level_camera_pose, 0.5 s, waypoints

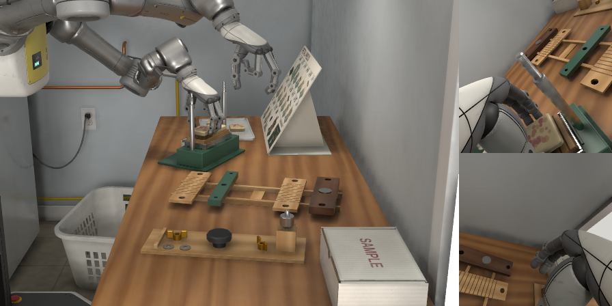R 57 338 1565, 0 100 0, 86 0 -51, 66, tips 12 10 134, 26 92 136, 7 92 135, -11 44 71. L -77 533 1895, 0 100 0, -86 0 50, 46, tips 13 -19 134, 26 -81 136, 7 -81 135, -11 -47 61. Base. Camera 639, 0 31 95, 100 0 0
R514584641500600500586500449066t500500500i500500500m500500500r500500500 L481633724500600500414500550046t500500500i500500500m500500500r500500500 B500500500

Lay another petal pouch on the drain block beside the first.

L481636724500600500414500550048t500501500i500499500m500499500
